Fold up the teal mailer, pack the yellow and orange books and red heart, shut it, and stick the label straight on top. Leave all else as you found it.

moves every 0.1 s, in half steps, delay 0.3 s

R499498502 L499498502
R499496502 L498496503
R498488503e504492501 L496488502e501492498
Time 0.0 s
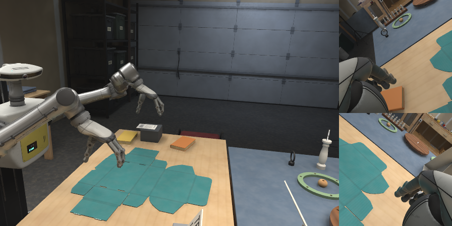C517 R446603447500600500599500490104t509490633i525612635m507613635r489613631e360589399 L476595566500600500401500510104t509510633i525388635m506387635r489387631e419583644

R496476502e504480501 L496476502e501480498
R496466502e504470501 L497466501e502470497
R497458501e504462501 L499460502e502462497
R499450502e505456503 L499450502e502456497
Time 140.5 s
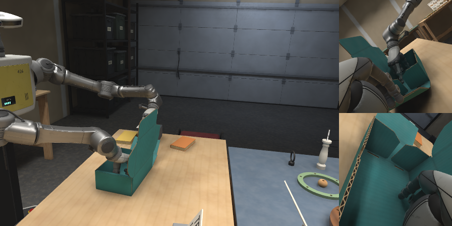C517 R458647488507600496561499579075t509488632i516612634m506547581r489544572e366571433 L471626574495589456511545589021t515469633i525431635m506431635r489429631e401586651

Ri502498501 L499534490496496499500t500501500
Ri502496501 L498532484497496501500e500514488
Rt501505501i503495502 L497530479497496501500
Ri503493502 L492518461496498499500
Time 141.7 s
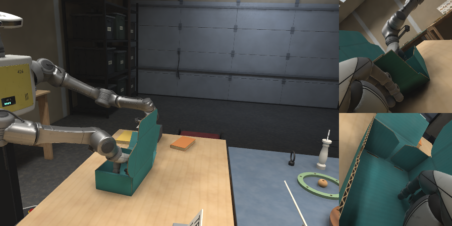C517 R458647489507600496561498579075t508487632i516611634m506547581r489544572e366571433 L468639557494584446508554584024t515469634i524429636m506429635r489429631e400598643

L482466450490500501500m500499500
L481474445490500501500
L480480442492500502500m500498500
L480488439494500501500
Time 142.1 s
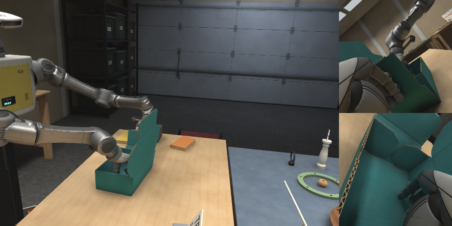C517 R458647489507600496561499579074t509489632i516611634m506547581r489544572e366571433 L464631548494580440508560579023t515469634i524429636m506430636r489429631e400598643

L480494439500500500500
L485504450511504498500i501498500e521484475
L488516464525510497500i501494501m500501500
L490520475534510496500i502490503
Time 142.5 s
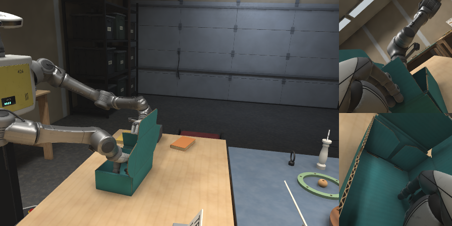C517 R458647489507600496561499579073t509489632i516611634m506547581r489544572e366571433 L460626536493576436507565576023t515469634i524431635m506429636r489429631e400600639

L489520483537508495500i502490503
L489518491536506492500i501497500
L490516493536506492500i500501499
L492518495536508492500m500501500
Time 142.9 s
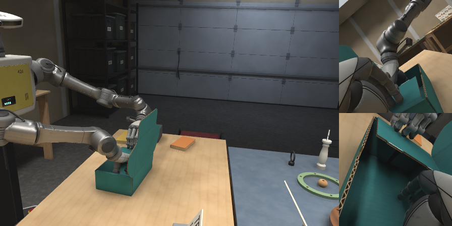C517 R458647489507600496561499579073t509490632i516610635m506547581r489544572e366571433 L458628528491585448512553584023t515469634i525430635m506430635r489429631e406594634

L492520495536508492500i499502500
Ri503487503 L489526495535508494500
L488530497533508493500t500496499m500503499r499503500
L487538498526508493500t501493498i500502499r500501500e512486470
